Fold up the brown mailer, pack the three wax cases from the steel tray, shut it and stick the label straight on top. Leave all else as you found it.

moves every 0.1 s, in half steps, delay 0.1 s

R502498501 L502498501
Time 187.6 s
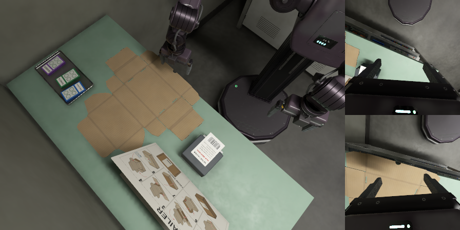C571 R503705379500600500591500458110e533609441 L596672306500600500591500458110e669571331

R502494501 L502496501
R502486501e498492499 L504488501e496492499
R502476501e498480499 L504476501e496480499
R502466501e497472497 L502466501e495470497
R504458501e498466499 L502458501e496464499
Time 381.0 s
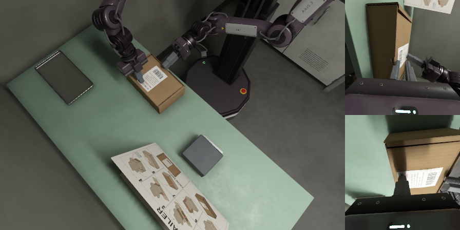C571 R467705361523594475573500568000e471624447 L493702380430531436477405479013e601657389

L518556511507500489500
L503552497506498492500
R504510501 L494534493503498497500
R512510507 L494516495
R522510517
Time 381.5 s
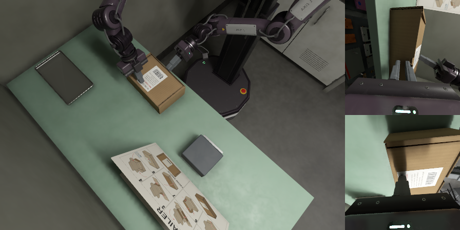C571 R467705361523594475573500568000e471624448 L494713381433537436473407475013e600657392

R533510526
R539512534
R542512537
R543512539
R542512537
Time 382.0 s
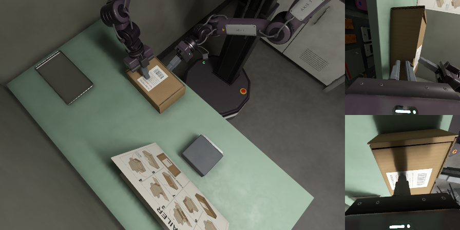C571 R474705368522594473574502568000e470627458 L495713381432537437472407475013e600657392

R542512537
R540512536
R542512536
R537512533
R530510524
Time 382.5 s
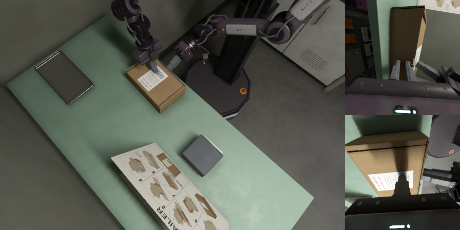C571 R482706375522594473574502567000e471628466 L495713381432537436472407475013e600657392

R521498515
R510486497
R491478463
R479480437
R473486423
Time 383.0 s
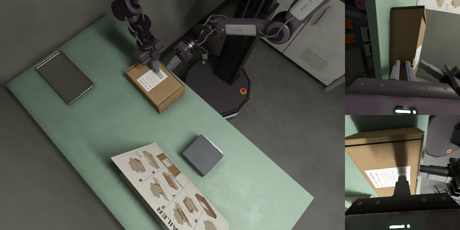C571 R482703369524594475573500568000e471628459 L494713381432537436472407475013e600657392

R468494420
R471502431
R479508450
R486518473
R495522491
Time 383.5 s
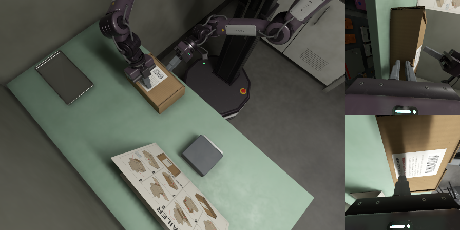C571 R475705353524594475573499568000e474625441 L494713380432537436472407475013e600657392

R509516508
R520512517
R529512527
R537514535
R543514539
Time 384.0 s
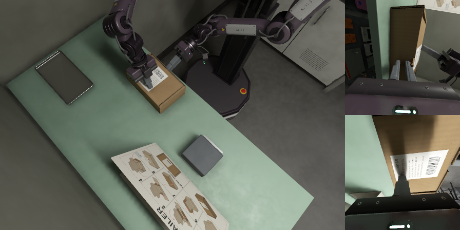C571 R477705355523594474574501568000e474626444 L494713381432537437473407475013e600657392

R545514541
R544514541
R545514541
R544514541
R544514541
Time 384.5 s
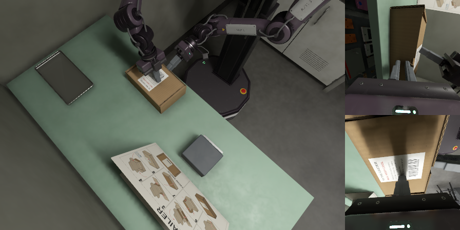C571 R486706364522594473574502568000e473630456 L495713381432537437472407475013e600657392

R540514536
R534512532
R525512522
hold
hold
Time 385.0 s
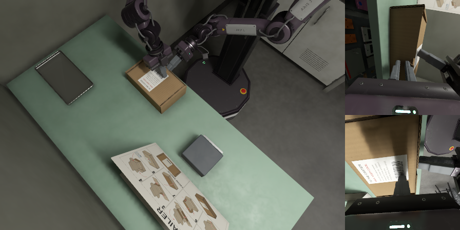C571 R491706369522594474574502568000e473631460 L494713381432537436472407475013e600657392

hold
R507498510 L507486504
R501480512504498499540 L518472511500500500540
R486456517502500499540 L539458513502500499540
R471440528500500500540e469460524 L560450511505500496540
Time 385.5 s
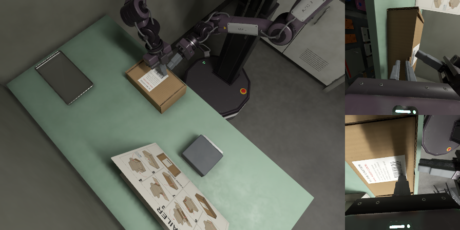C571 R491703370523594475573500568000e473630460 L497709382433538437472407474013e602657391

R456442540500500500540e460446535 L573446499508500491540e583506484
R446448549500500500540e463440542 L578446483509500489540e603502503
R445452554500500500540e472446546 L581448476509500489540e604496513
R443452553500500500540e478448546 L581448476510500491540e596488513
R444454552500500500540e481450543 L579448477510500491540e586484516
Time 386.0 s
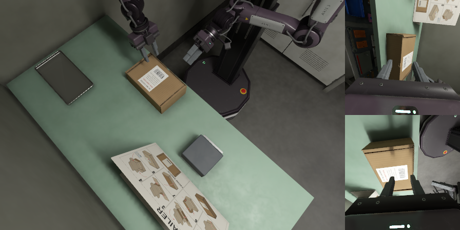C571 R475687384523594475573500568055e463614474 L519693379437551442463414466066e631657390

R447456547500500500540e489458539 L573450478508500491540e575480520
R463466536500500500540e493472527 L558462483507498494530e556482521
R476478524e496478516 L538476489503498495500e533488513
R489490512e497488503 L519488492
Re498494499
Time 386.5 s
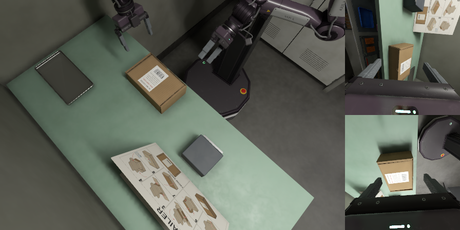C571 R465679393523594475573500568109e461606482 L532685375440557444458418461110e644653393

L502500499
hold
hold
hold
L502500501
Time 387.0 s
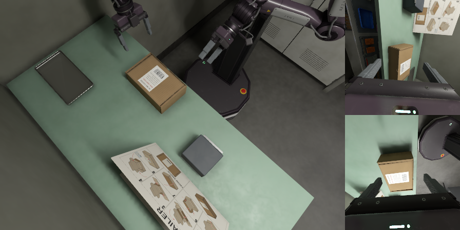C571 R465679393523594475573500568109e461606482 L532685375440557444458418462110e644653393

R504498499 L502500501
L502500501
hold
hold
hold
hold
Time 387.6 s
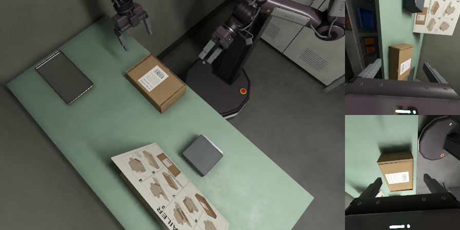C571 R465679392523594475573500568109e461606481 L532685375440557444458418461110e644653393

hold
hold
hold
hold
hold
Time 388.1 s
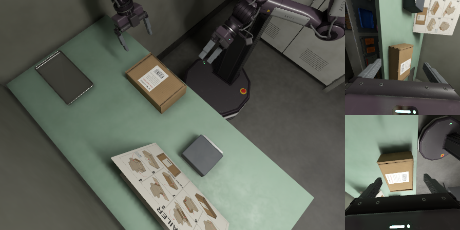C571 R465679392523594475573500568109e461606481 L532685375440557444458418461110e644653393

done
